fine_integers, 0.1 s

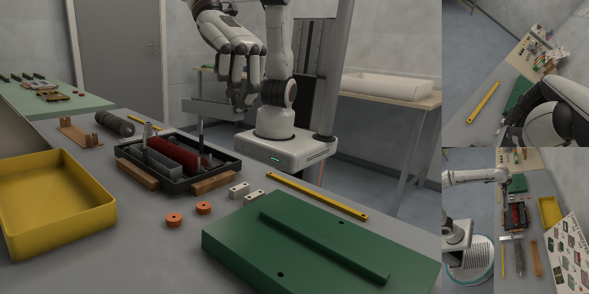R 543 247 1004, 1 4 -100, 1 100 4, 0, tips 21 58 176, 34 76 178, 7 76 177, -14 61 79, -31 60 72. Camera 1016 686 1145, -65 -67 -35, -73 68 4
54333,24743,100441,212,31312,696,0,2070,5813,17642,3351,7577,17778,739,7632,17719,-1450,6053,7925,-3110,5976,7194

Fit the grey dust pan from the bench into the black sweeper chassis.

54848,20477,98317,266,31412,493,0,2638,9414,15985,2899,5743,16971,756,6031,16847,-1473,6085,7899,-3046,5969,7188
